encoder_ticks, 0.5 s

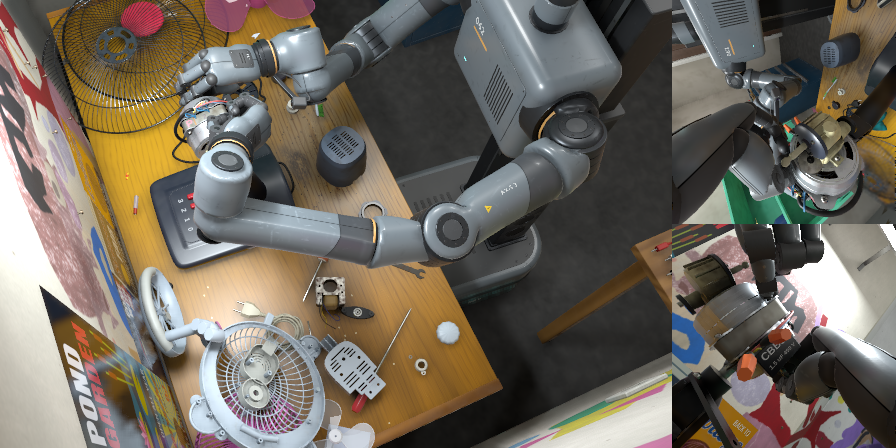R joints 33 12 -24 110 -27 -55 30, 678 -88 394, 84 -8 -54, 54 18 82, 0, tips 15 43 123, 24 48 124, 6 48 121, -14 43 56. L joints 86 39 -55 46 -39 96 18, 625 -5 440, 31 -85 -44, 95 22 23, 0, tips 17 -35 107, 24 -53 108, 6 -44 73, -13 -40 65. Torso joints 594. Base. Camera 676 587 1384, -16 -35 -93, -94 33 4
2425,2186,1780,3303,1745,1427,2390,0,15,43,123,24,48,124,6,48,121,-14,43,56,3022,2492,1418,2573,1603,3138,2251,0,17,-35,107,24,-53,108,6,-44,73,-13,-40,65,594,0,0,2048

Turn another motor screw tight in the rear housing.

2425,2187,1779,3306,1746,1426,2387,0,20,69,110,22,24,111,6,40,116,-13,43,57,2982,2618,1435,2821,1467,2953,2118,0,19,-48,100,23,-43,101,6,-44,67,-13,-40,59,594,0,0,2048
